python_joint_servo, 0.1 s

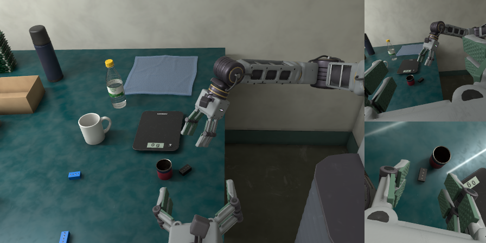R joints 7 59 -3 122 -106 74 -14, 543 -295 136, 44 42 -80, 70 -72 1, 60. L joints 27 26 -5 116 -72 76 -30, 502 86 359, 3 -100 -7, -98 -5 18, 112. Torso joints 250. Camera 459 469 879, 12 -74 -66, -99 -10 -7
right.servo_j([0.128, 1.028, -0.049, 2.128, -1.856, 1.284, -0.242])
right.gripper.move(0.060)
left.servo_j([0.466, 0.461, -0.086, 2.025, -1.257, 1.335, -0.529])
left.gripper.move(0.112)
torso.move(0.250)

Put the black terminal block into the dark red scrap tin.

right.servo_j([0.279, 0.973, -0.230, 2.059, -1.930, 1.382, -0.241])
left.servo_j([0.464, 0.461, -0.085, 2.025, -1.256, 1.335, -0.531])
